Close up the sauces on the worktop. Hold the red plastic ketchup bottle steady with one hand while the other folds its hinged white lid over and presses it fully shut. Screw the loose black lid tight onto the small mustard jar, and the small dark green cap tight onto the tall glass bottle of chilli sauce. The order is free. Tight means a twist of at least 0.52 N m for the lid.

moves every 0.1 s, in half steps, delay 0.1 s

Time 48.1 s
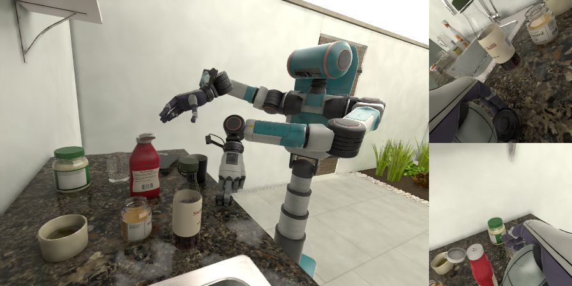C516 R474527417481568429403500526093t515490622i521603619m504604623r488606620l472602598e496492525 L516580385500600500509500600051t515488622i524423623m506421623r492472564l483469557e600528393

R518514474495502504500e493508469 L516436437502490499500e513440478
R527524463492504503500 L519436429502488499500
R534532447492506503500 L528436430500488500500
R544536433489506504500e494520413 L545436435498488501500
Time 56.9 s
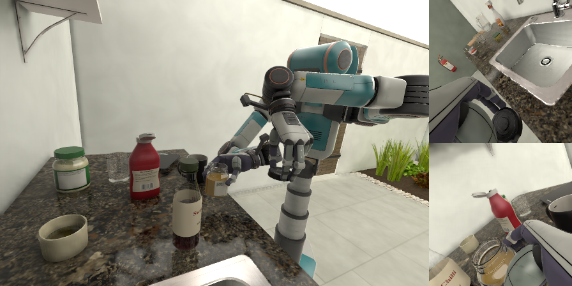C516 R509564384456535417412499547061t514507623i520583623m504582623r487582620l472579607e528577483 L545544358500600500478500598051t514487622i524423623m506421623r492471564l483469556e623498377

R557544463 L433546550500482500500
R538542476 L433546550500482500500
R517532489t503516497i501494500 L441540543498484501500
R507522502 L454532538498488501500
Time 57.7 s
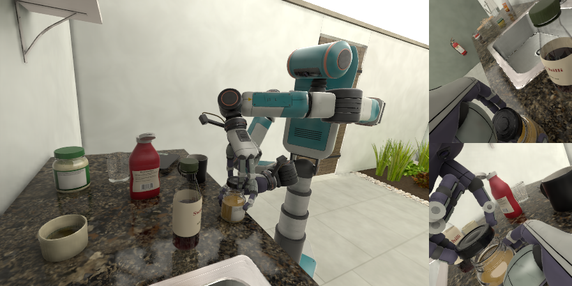C516 R522578376455534417412499547060t516507623i521584623m504582623r487582620l472579607e542583477 L523560374500600500459500591051t515487622i524423623m506421623r492471564l483469556e595507396

hold
hold
hold
L499498503
hold
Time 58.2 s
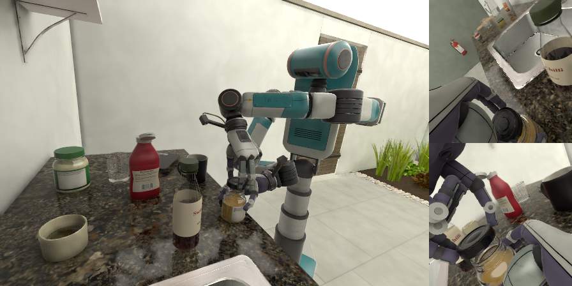C516 R522578375456534417412499547060t516507623i521583623m504582623r487582620l472579607e542584477 L523560374499600500458500591051t515487622i524423623m506421623r492471564l483469556e595507396

L499502503497500503500t503482497
Rt498515497 L503504503495500508500
L506508504495500515500
L504506505495500515500
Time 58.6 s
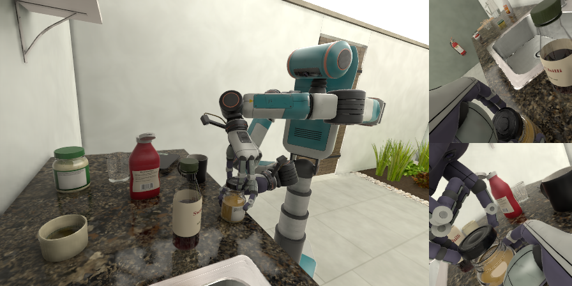C516 R522578375456535417412499547060t516507623i521583623m504582623r487582620l472579607e542584477 L523561375495600497458500591051t516488623i524423623m506422623r492471564l483469556e596508395

R501498502 L504504505495500510500
L501504502496500506500t500482496m500509498
L498508501499500503500
L498510501
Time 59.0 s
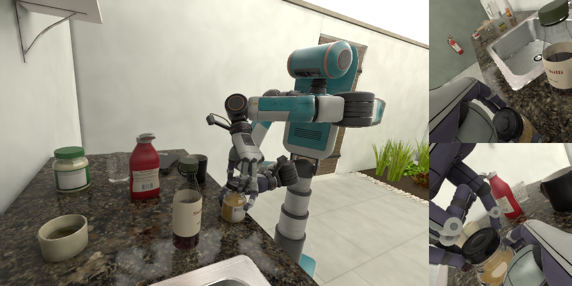C516 R522578376456535417412499547060t516507623i521583623m504582623r487582620l472579607e542584477 L523562375488599494458500591050t516487622i524423623m506422623r492471564l483469556e600508391

L499508503
L498506501
hold
Rt497515497m500489499 L497502499501500497500
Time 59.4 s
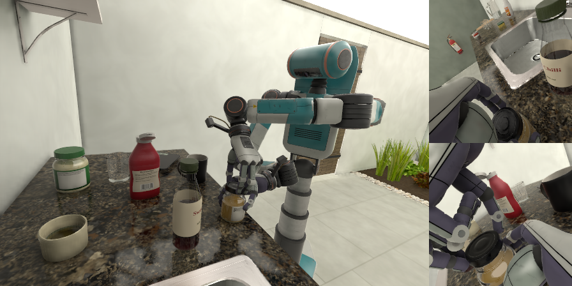C516 R522578376455535417412499547060t516507623i521583623m504582623r487582620l472579607e542584477 L523564375488599494458500591050t516487622i524423623m506421623r492471564l483469556e599510391

L495500498504500492500
L495500498506500487500
L495502498508500482500
L497502499507500485500
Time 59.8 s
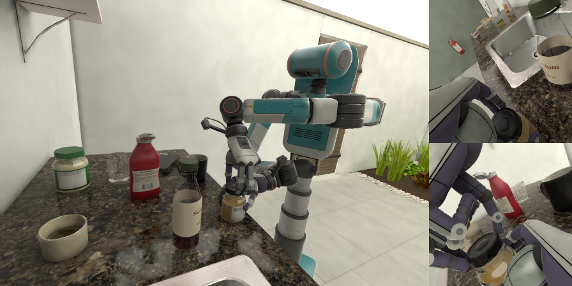C516 R522578375456534417412499547060t515508623i521583623m504583623r487582620l472579607e542584477 L522565375495600498458500591050t515487622i524423623m506421623r492471564l483469556e597510394

hold
hold
L500502500t501482496m500511497
Rt498517497i500492500m501488498 L498506501500504500500
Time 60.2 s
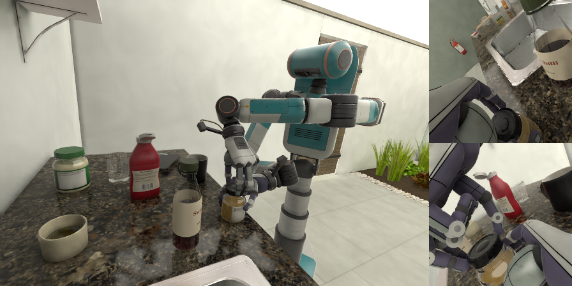C516 R522578375456535417412499547060t515508623i521583623m504583623r487582620l472579607e542584477 L522565374500600500458500591050t515487622i524423623m506421623r492471564l483469556e594511397

L498504501500522500500
R503500501 L500502500500546500500
L499504498500568500500
L499504498500582500500e570506441
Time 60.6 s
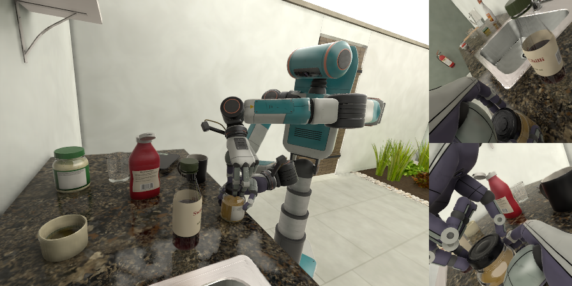C516 R522578376455534417412499547060t515508623i521583623m504583623r487582620l472579607e542584478 L522565375501600500481500598050t514487622i524423623m506421623r492471564l483469556e597510394

L499502498500590500500
L499502498501592502500
L500504500501592502500e570500453
L498504501500590500500t502481496
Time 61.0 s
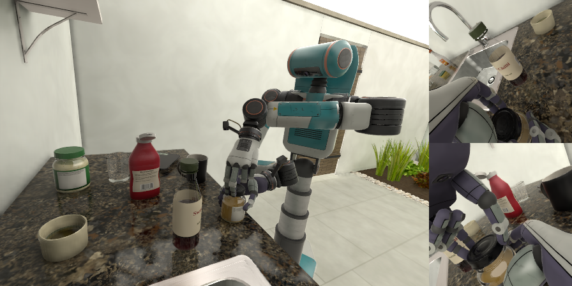C516 R522578375456534417412500547060t516508623i521583623m504583623r487582620l472579607e542583477 L521565375501600500538500593050t515487622i524423623m506421623r492471564l483469556e612511382

L499502503500592500500
L499502503501592502500
L501502502501586502500e539512484
L498500501501582502500t499480496
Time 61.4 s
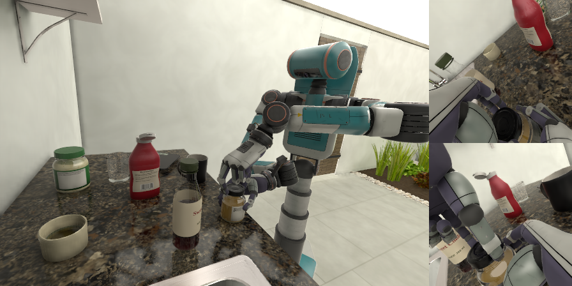C516 R522578376456535417412499547060t516508623i521584623m504583623r487582620l472579607e542584477 L522566376501600500591500541050t517488623i524423623m506422622r492471564l483469556e625512375

L498502501501580502500
L500502500501580502500
L500502500501580502500
L500502500500584500500
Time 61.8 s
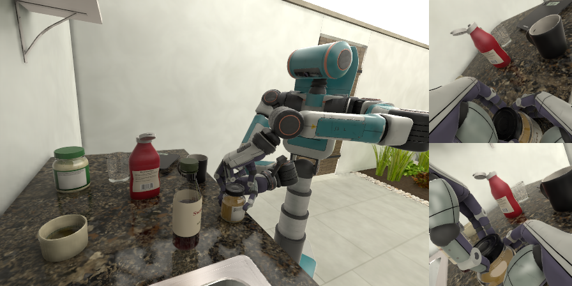C516 R522578376455534417412499547060t516508623i521584623m504583623r487582620l472579607e542584477 L522566376500600500599500483050t517488623i524423623m506422622r492471564l483469556e627517374

L498502501500582500500t497480496m500509499
L498500501501570502500
L500502500501552502500
Rt496517497 L500502500500526500500
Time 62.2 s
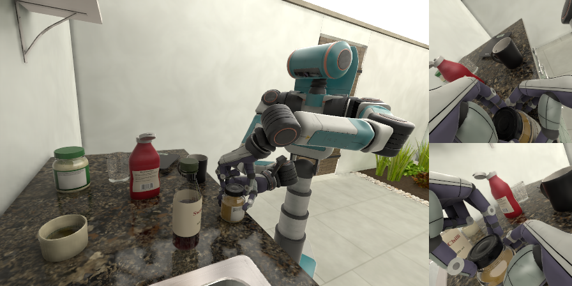C516 R521578375455534417412500547060t516508623i521584623m504583623r487582620l472579607e542584477 L522566376499600500575500434050t517488623i524423623m506422623r492471564l483469556e616522379

hold
R503498501 L499500498t496480496
R500500500 L496500499
hold
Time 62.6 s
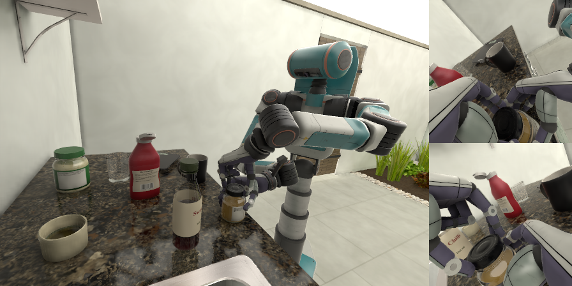C516 R522578375456535417412500547060t516508623i521584623m504583623r487582620l472579607e542584477 L522566376500600500571500429050t517488623i524423623m506422623r492471564l483469556e613522381

hold
Rt496521496i500489500m500487498r501495499 L497500499500502500500t497488498i499506500m500506499r500500499
Rt498535491i499481499m500483497r501493499 L500500500500504500500t500498500i500501500m500501500r500500499l500500501
Rt499540488i499478499m500481496r501492499 L500500500500506500500t500501500i500499500m500499500r499500500l499500500
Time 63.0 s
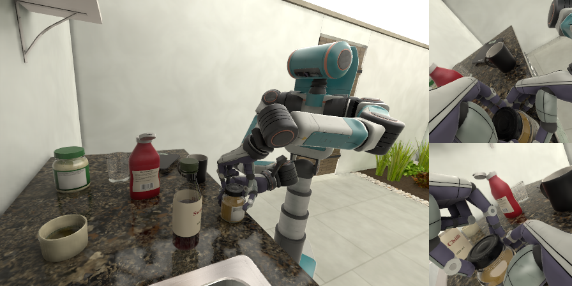C516 R522578375455534417412500547060t516508623i521584623m504583623r487582619l472579607e542584477 L522566376500600500570500429050t516488623i524423623m506422623r492471564l483469556e612522382

Rt500543486i499475497m501478495l500499500 L500502500500506500500r499500500l501500500
Rl500496501 Lt499500500i500499500m500499500r500499500l501500500
Lt498501500m500498500r501500500l501500500
L498498501500478500500t498504500i500496500m500496500e524496485
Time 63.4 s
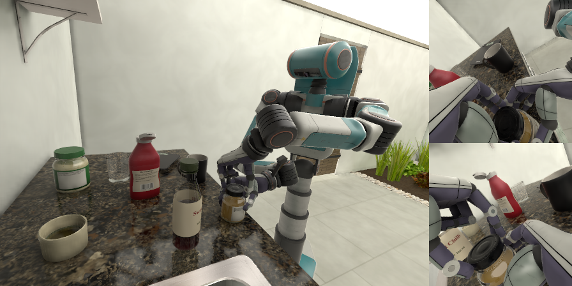C516 R522578376455534417412499547059t515508623i521582623m505582623r488582619l472577607e542584477 L522566376500600500568500427054t518490623i524421623m506421623r492471564l483469556e611522382

R500498500 L498498501500450500500t497506499i500491500m500492500r500500503l500501505
L500500500500432500500t497507499i499491500m500492500l500501507
Rt500544485m500478495r500491499l501497500 L500500500501422502500t498503499r499498509l500500507e561482468
L498498501499420503500t500498500l500499505
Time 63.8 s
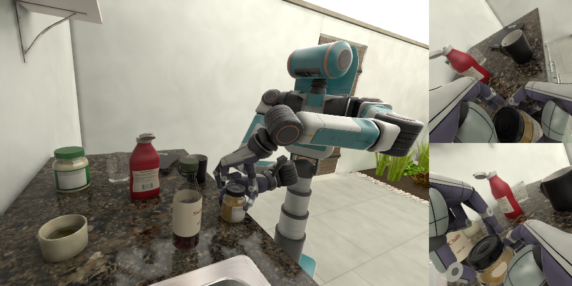C516 R522578375456535417412499547059t516508623i521582623m505582623r488582619l472576608e542584477 L521566376501600500591499458070t515497622i524412623m506413623r492471567l482470561e620521377

Rl501499500 L500498500500420500500r499499504l500498508
Rl500501500 L500500500502422499500r500499503e517482494
L501498502501418502500r500499503l500499505e502502499
L500498500500412500500t500499500r500499503
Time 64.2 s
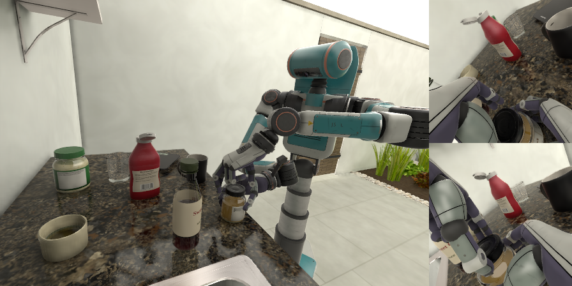C516 R522578376455534417412499547059t515508624i521582623m504582624r487581619l472576608e542584477 L521567376501600500599500516068t515494622i523411623m506411623r492469575l482469568e627515374

Ri500477497r501492500l501498500 L499498496500406500500l500499502
R500500500 L499498496500400500500
L501498497500398500500r500500501
Rl500501500 L501498497500396500500e424494542
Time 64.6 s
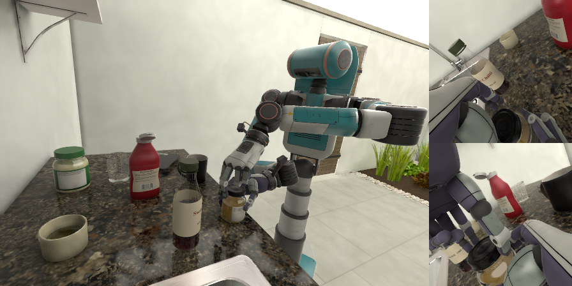C516 R522578375456534417412499547059t515508624i521582623m504582624r488581620l472575607e542584477 L521566375500600500571500570067t515494622i523411623m506411623r492468578l481468570e621515377

L499500498499394498500
L500500500499396498500
Rl500498500 L501500504499406498500t500496500i500501500m500503500
L503500503499422498500t500495500i500503500m500505500
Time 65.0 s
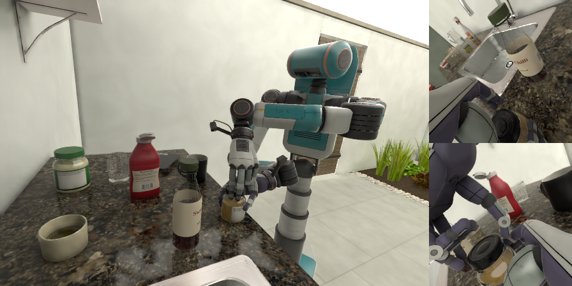C516 R522578376456534417412500547059t515508624i521582623m504582624r488582620l472576607e542584477 L521566374500600500493500600067t515494622i523411623m506411623r492468578l481468570e604515387

L503502503499446498500i500504500e453500547
Rl501500500 L503506501499474498500i500504500m500505500
L502504499500490500500t500498500i500505500m500506500
L502502499500494500500i500504500m500506500
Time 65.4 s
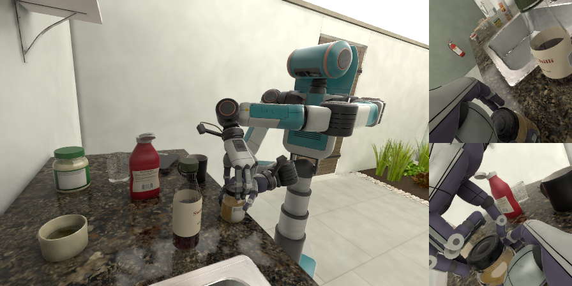C516 R522578376456534417412500547059t515508624i521582623m504582624r488582620l472576607e542584477 L521567374500600500460501592057t515489622i523416623m506417623r492468578l481468570e594516397

L501500502500510500500t500503500i500504500m500506500
L499500503500536500500i500504500m500501499
L498500501500562500500i500504500
L498498501500582500500i500504500
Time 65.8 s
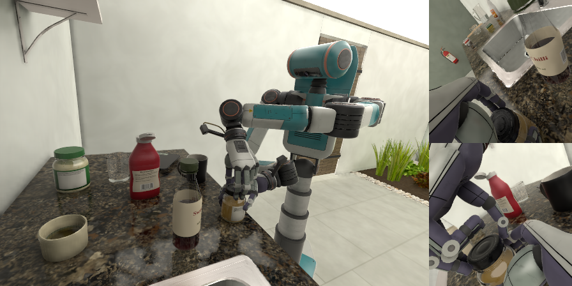C516 R522578376456535417412500547059t515508624i521582623m504582624r488582620l473576607e542584477 L522567375500600500475500597055t516491622i523421623m506421623r492468578l481468570e597516394

L498500501500592500500i500505500e574488439
L499500503500596500500i500505500
L499498503502596499500i500505500
Rl499500500 L501498504502596499500t500490499m500504499r500500499e572500459
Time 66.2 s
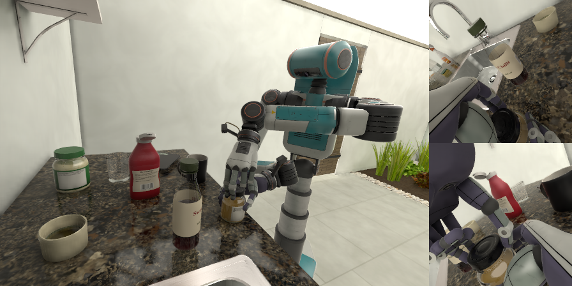C516 R522578376456535417412500547059t515508624i521582623m504582624r488582620l473576607e542584477 L521567375501600499543501590054t516492622i523425623m506421623r492468578l481468570e611515382

R502498499 L503500501503596501500t501473496i499512498m500512498r500501496l501501497
L503500501503596501500t502460489i498520496m500519495l502501496
L501498497501590502500t502458486i498524494m500519494r500501496e539498484
L499498498501582502500t502456484i497527493m499522493r500501496l502500496
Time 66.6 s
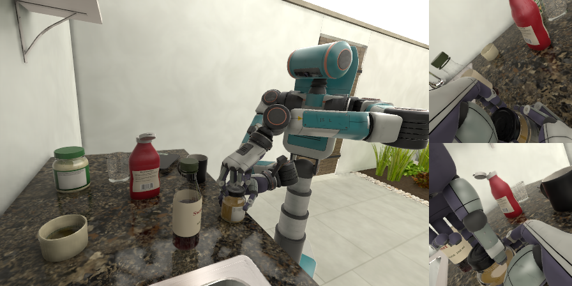C516 R522578375456535417412499547059t515508624i521582623m504582624r488582620l472576607e542584477 L521568376501600500592500539048t517488623i524426623m506424622r492469575l482469567e625516375

L499498498501576502500r500501496l502500496
L499498496501568502500r500501496
L499498498501558502500r500501496l501501496
L499498496501534502500
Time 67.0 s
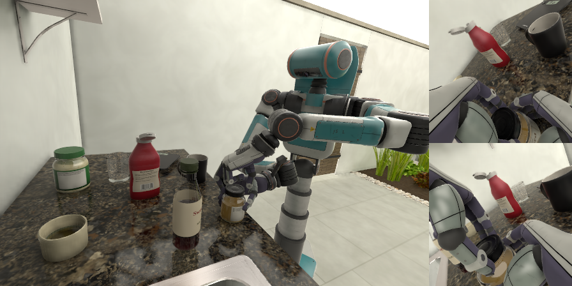C516 R522578376455534417412499547059t515508624i521582623m504582624r488582620l472576607e542584477 L521567376500600499599500485048t519488623i523426623m505425622r492470571l484469563e627518374

Lt499457484i498527493r500501496l500501496
R505500502 Lr500501496
hold
L499500496502502499500t497456484r500500496l500499499
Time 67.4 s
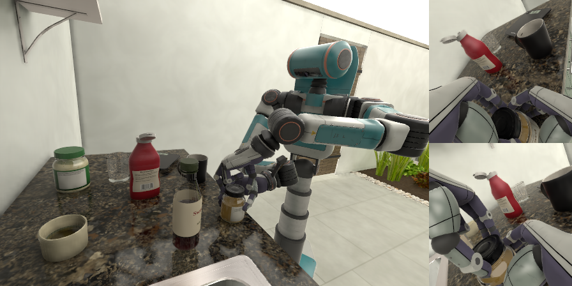C516 R522578375455534417412499547059t515508624i521582623m504582624r488582620l472576607e542584477 L521567376499600499597500475048t519488623i524426623m505425622r492472567l483470558e625520375

L499498496500514500500
L499498496500524500500
L497500499501530502500
L497500497501530502500
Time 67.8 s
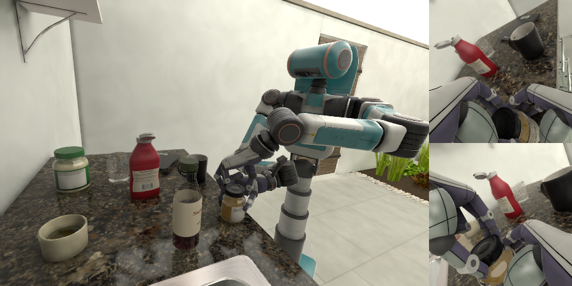C516 R522578375455534417412499547059t516508624i521582623m504582624r488582620l472576607e543584477 L522567376500600499593500463048t519488623i524426623m505425623r492472565l483469557e624521376

L497498497502518499500t496456483r499500498l501500500
R503500503 L497500497502506499500
L497500497501502502500
Lt495456483m501521493
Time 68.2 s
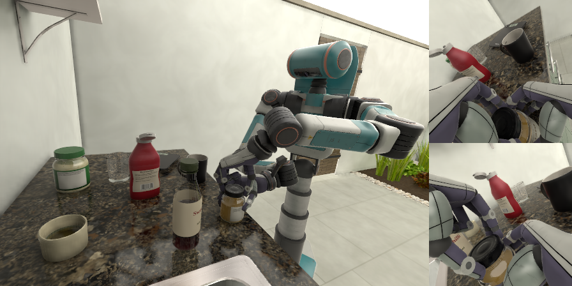C516 R521578375455535418412499548059t516508624i522582623m504582624r488582620l472576607e542584477 L521567376500600500588500453048t519488623i524426623m505425623r492472564l483469557e620523377

hold
L499500496
R503500503 L497500497500512500500
L497500497500522500500
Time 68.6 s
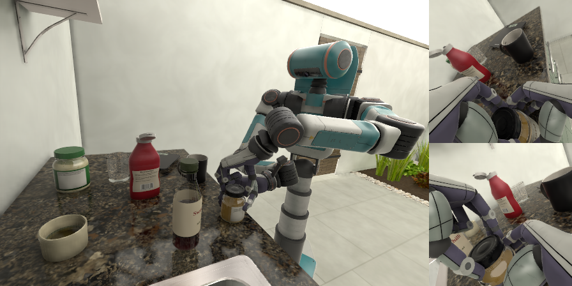C516 R522578375455535418412499548059t516508624i522582623m504582624r488582620l472576607e543584477 L522567376500600500588500453048t518488623i525426623m507424623r492472564l483469556e621523377

L497500497502526499500
L497500497503526501500t495457483
L497500497501516502500
L499500498
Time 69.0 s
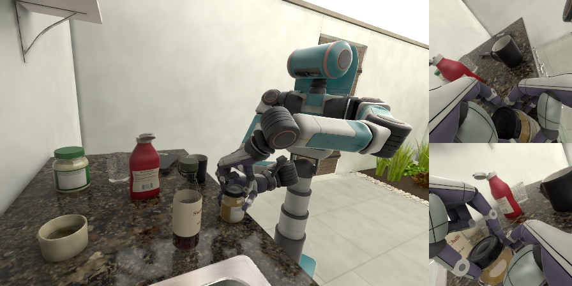C516 R521578375455535418412499548059t516508624i522582623m504582624r488581620l472576607e543584477 L521567376500600500579500438048t519488623i525426623m508424623r492472564l483469556e616523380

hold
hold
R505500502 L499500496500510500500t492457483
L499500496500516500500
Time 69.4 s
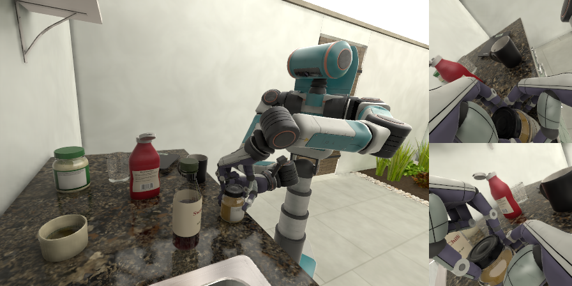C516 R521578375454535418413499548059t516508624i521582623m504582624r488581620l472576607e543584477 L521567376500600499577500436048t520488623i525425623m507424623r492472564l483469556e615523380

L497500497502512499500
hold
L499500498
Re490500508 Lt489457483
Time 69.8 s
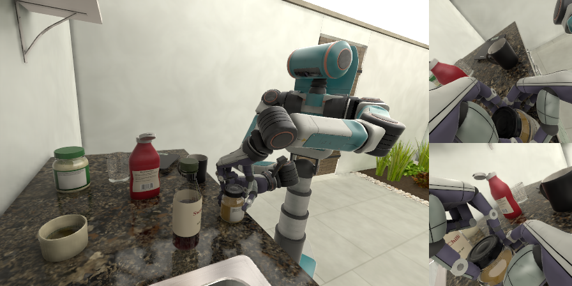C516 R521578375454535418413499549059t517508624i521582623m504582624r488581620l472576607e543583476 L521567375500600500573500432048t521488623i525425623m507424623r492472564l483469556e613523382

Le496494501
L497500497
L499500496
L499500498501504502500t488457483i497527493
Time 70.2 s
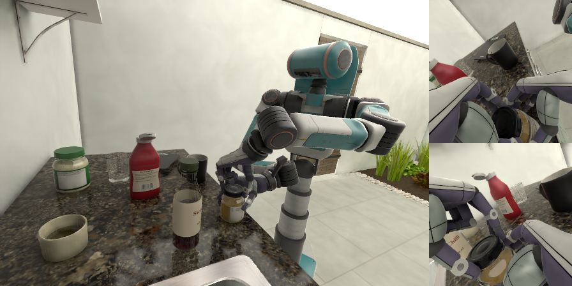C516 R521578375454535418413499549059t517508624i521582623m504582624r488581620l472576607e542583476 L521567376500600500573500432048t521488623i525425623m507424623r492472564l483469556e613522381

L499500498501510502500
Rt497543484i499476497m501478495l501500500 L499500498501516502500
L497500499500514500500t487457483
hold
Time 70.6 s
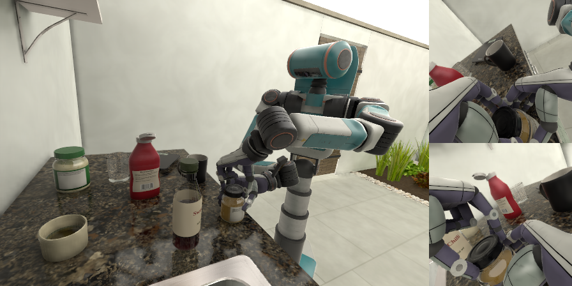C516 R521578375454535418413499549059t517508624i521582623m504582624r488581620l472576607e542583476 L521567375500600499570500429048t522487623i526425623m507424623r492472564l483469556e612522382

L498500501
hold
Rt496540486i499477498m501482497 Lt491465490i497520496m500516495
Rt495536488i500480498m501483497r501493499 Lt494488498i499507499m500506498r500500499l500500501
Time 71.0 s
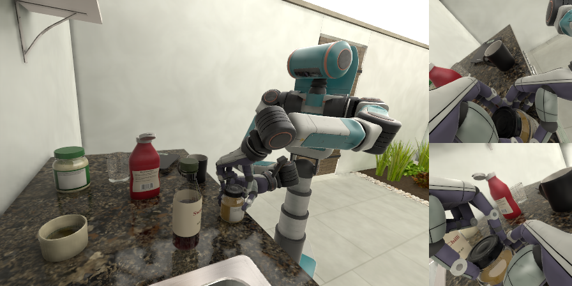C516 R521578375453535419413499550059t517508624i521582623m504582624r488581620l473576607e542583476 L521567376500600499569499428048t522487623i525425623m506424623r492472564l483469556e611522383

Rt495533490i500482499r501494500 Lt499500500i500499500m500499500r500499500l499500500
Rt495530492i500483499r500495500 Lt498501500r499500500l501500500
Rt496528492i499485499 Lt496501500m500499500r499500500l501500500
Rt496527493m501483497l499500500 Li499500500m500498500r500501500
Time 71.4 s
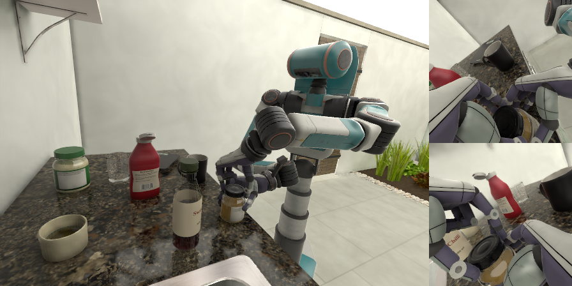C516 R522578375454535418412499548059t516509624i521583623m505583624r488582620l473576607e542583476 L521567375500600499568499427051t527489623i526423623m506423623r492471565l482469556e611522383

Rt497526493i499485499r501495499 L500498500t495502500i500498500m500496500
Rt497525494i500486500m501484497l500499500 Lt492503499i499493499m500493500r500500503l500500504
Ri500487500 L498500501502500499500t491504499i498490499m500491500r500499506l500500509
Rr500495500 Lt493504499i498490499m500490500r500499506l500500507
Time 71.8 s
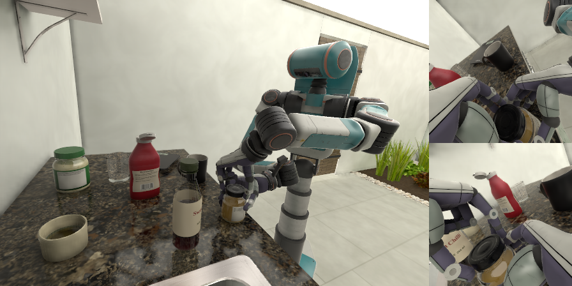C516 R522578375456534417412500547060t515508623i521583623m505583624r488583619l472576607e542583477 L521567375499600499568500427060t520492622i525418623m506418623r492472567l483470558e610522383

Rt497524494 Lt497504500i499493500m500491500r500497506l500500506
Rl499500500 L501498502t499502500m500495500r500498505l500498506
Lm500499500r499498504
Lr499499503l500498505
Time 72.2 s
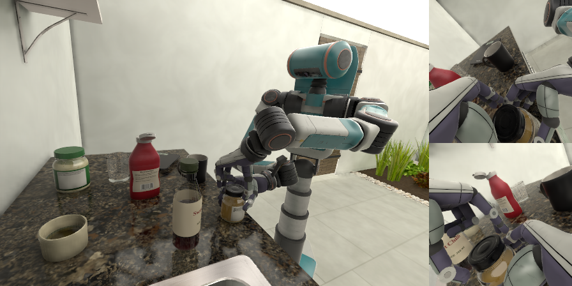C516 R522578376456534417412500547060t515508623i521583623m505583624r488583620l472576607e542583477 L521567375500600500568500426073t515496622i524409623m506408623r492469575l482469567e610522383

L502498499r500500502l500499502
L502490499r500500501l500500502
L503476501
L506456504
